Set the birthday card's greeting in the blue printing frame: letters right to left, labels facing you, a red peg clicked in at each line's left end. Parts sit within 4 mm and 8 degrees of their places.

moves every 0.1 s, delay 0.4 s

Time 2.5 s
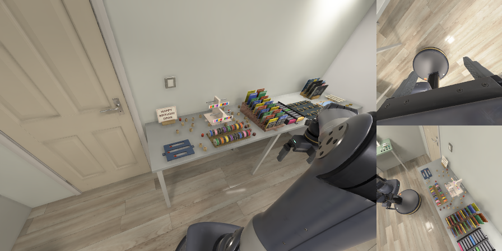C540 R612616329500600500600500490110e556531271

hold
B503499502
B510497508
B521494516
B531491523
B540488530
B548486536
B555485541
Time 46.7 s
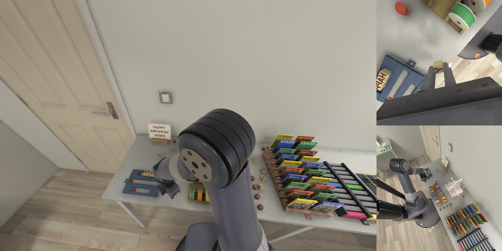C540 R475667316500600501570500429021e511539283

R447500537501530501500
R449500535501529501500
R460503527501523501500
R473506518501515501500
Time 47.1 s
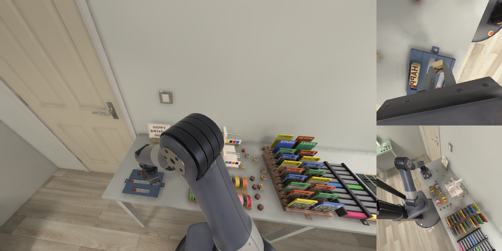C540 R455664330501600499537499407021e501547291

R487507509501508500500
R496507503
R500504500
R501501500500500501500
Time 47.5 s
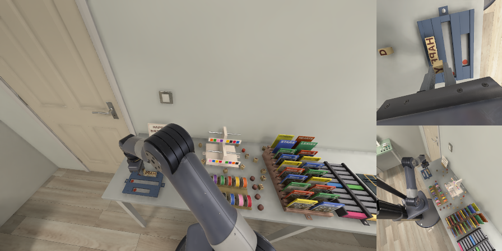C540 R434665344501600500496500400021e489561299

hold
hold
R501504499
R502510499
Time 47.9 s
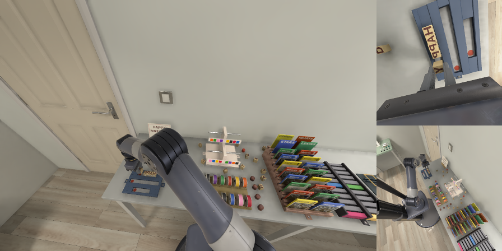C540 R430668346501600500489500401021e486565301

R502512499
R502511499
R502510499
R503508499
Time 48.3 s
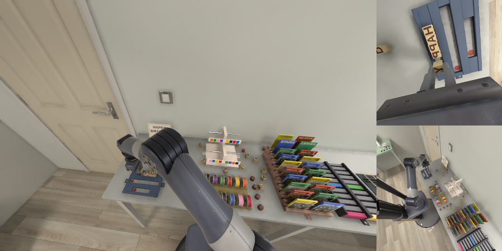C540 R430669346500600500489500401021e486565301

R503505499
R503504499
R503503499
R502502499
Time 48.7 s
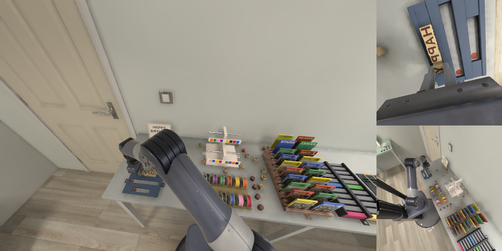C540 R430674346500600500489500401021e484567302

R501501499
hold
hold
R501500499500500500514
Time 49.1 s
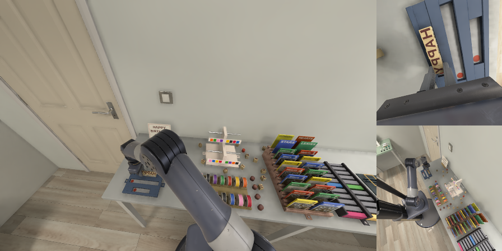C540 R431677346500600500489500401021e484568303

R501499499
hold
R501497500
R501494500
R501489500
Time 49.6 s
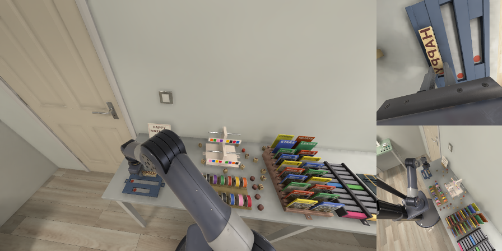C540 R431677346500600500489500401022e484568303

R503478501500498500500
R507470504500496500500
R521475512500489500500
R535485520500481500500
